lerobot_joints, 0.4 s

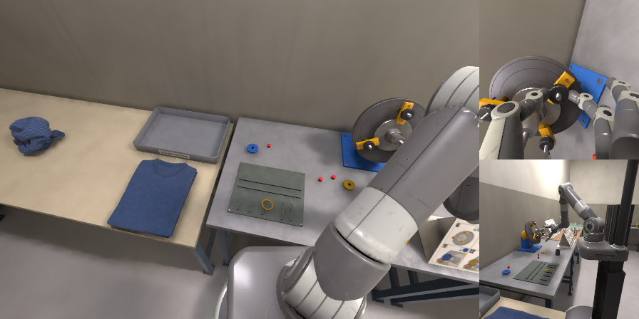R joints 40 44 -31 113 95 79 6, 507 -498 1047, 88 -19 -43, -45 -6 -89, 33, tips 0 -30 176, 30 94 176, 0 26 178, -30 95 176. Torso joints 834. Base. Head 0 54. Camera 13 157 1694, 59 0 -81, 0 -100 0
{"j1.pos": 40.1, "j2.pos": 43.6, "j3.pos": -30.7, "j4.pos": 113.4, "j5.pos": 95.4, "j6.pos": 78.8, "j7.pos": 6.1, "grip.pos": 22, "thumb_x.pos": 0.0, "thumb_y.pos": -29.9, "thumb_z.pos": 175.7, "index_x.pos": 30.3, "index_y.pos": 94.0, "index_z.pos": 176.0, "middle_x.pos": 0.0, "middle_y.pos": 26.3, "middle_z.pos": 177.7, "ring_x.pos": -30.3, "ring_y.pos": 94.9, "ring_z.pos": 176.3, "t1.pos": 833.9, "forward.pos": 0.0, "left.pos": 0.0, "turn_left.pos": 0.0, "pan.pos": -0.1, "tilt.pos": 53.9}

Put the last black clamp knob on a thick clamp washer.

{"j1.pos": 41.9, "j2.pos": 43.4, "j3.pos": -28.7, "j4.pos": 113.2, "j5.pos": 95.6, "j6.pos": 78.3, "j7.pos": 50.8, "grip.pos": 12, "thumb_x.pos": 0.0, "thumb_y.pos": -18.6, "thumb_z.pos": 172.6, "index_x.pos": 30.3, "index_y.pos": 94.1, "index_z.pos": 175.9, "middle_x.pos": 0.0, "middle_y.pos": 9.3, "middle_z.pos": 172.5, "ring_x.pos": -30.3, "ring_y.pos": 95.0, "ring_z.pos": 175.5, "t1.pos": 833.8, "forward.pos": 0.2, "left.pos": 0.0, "turn_left.pos": 0.0, "pan.pos": 0.0, "tilt.pos": 53.8}
